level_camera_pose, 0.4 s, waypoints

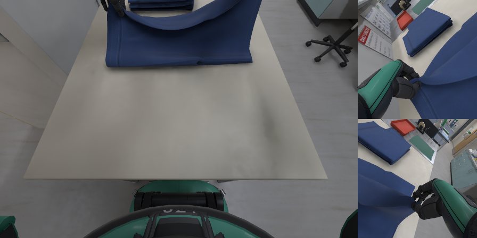R 212 181 493, 0 100 -1, 0 1 100, 1, tips 18 42 123, 27 57 125, 5 59 125, -13 52 122, -28 53 110. L -178 255 485, -1 100 -3, 0 -3 -100, 0, tips 17 -49 120, 19 -60 126, 3 -56 124, -12 -52 122, -27 -54 109. Base. Head 0 50. Camera 355, 0 90 44, 100 0 0
R553545373500600499500501600001t500500500i500500500m500500500r500500500l500500500 L455564371499600497500497400000t500500500i500500500m500500500r500500500l500500500 B500500500 E500500

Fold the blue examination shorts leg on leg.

R553550380500600499500501600000t503535480i493480490m500487494r500501500 L455566374499600492500492400000t504472482i501525489m501510495l500499500 E500499
